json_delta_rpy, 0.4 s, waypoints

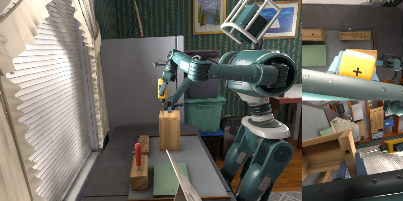R 445 -167 956, 10 99 0, 0 0 100, 15. L 492 -75 1114, 37 -10 -92, -26 -97 0, 42. Base. Camera 555 1122 1351, 0 -97 -23, -100 1 -4

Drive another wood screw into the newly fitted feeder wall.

{"right": {"position": {"x": 1.8, "y": -0.7, "z": -1.2}, "rotation": {"roll": 0.3, "pitch": 0.1, "yaw": 0.3}, "grip": 0.00}, "left": {"position": {"x": 2.1, "y": 0.1, "z": -21.4}, "rotation": {"roll": 0.5, "pitch": 0.9, "yaw": -0.7}, "grip": 0.29}, "base": {"forward": 0.0, "left": -0.1, "turn_left": 0.0}}
